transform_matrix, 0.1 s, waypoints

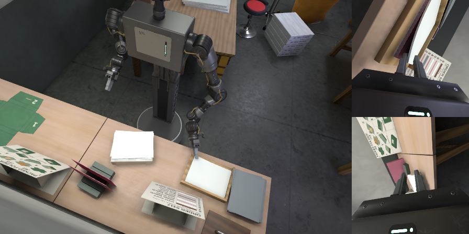R 259 -299 207, 87 0 -50, -50 0 -87, 22. L 440 450 59, 76 46 -45, 35 29 89, 18. Base. Camera 990 392 1386, -51 -12 -85, -35 93 8
right matrix: 0.000 -0.501 0.865 0.259 -1.000 0.003 0.002 -0.299 -0.004 -0.865 -0.501 0.207; gripper: 0.022
left matrix: -0.543 0.353 0.762 0.440 0.837 0.293 0.462 0.450 -0.060 0.889 -0.454 0.059; gripper: 0.018
base: 0.000 0.000 0.000

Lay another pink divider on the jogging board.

right matrix: -0.009 -0.501 0.865 0.260 -1.000 0.008 -0.006 -0.298 -0.003 -0.865 -0.501 0.207
left matrix: -0.530 0.360 0.768 0.425 0.846 0.285 0.451 0.441 -0.057 0.889 -0.455 0.062
base: 0.001 0.000 0.001
